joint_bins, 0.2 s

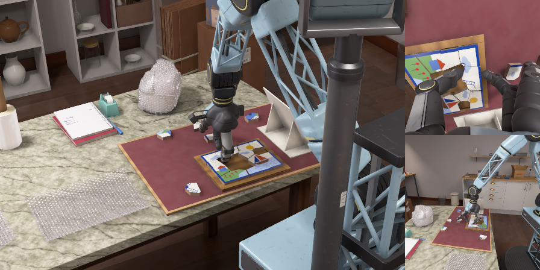R joints -19 29 -28 121 23 30 -6, 627 -54 802, 9 -3 -100, 93 -35 9, 43, tips 0 -34 176, 30 113 167, 0 32 178, -30 110 168. Torso joints 371. Base. Camera -690 913 1878, 70 -48 -53, -57 -82 -2

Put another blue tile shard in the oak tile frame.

128 128 128 128 128 128 128 80 128 127 128 128 128 128 128 128 128 128 128 128 128 128 128 128
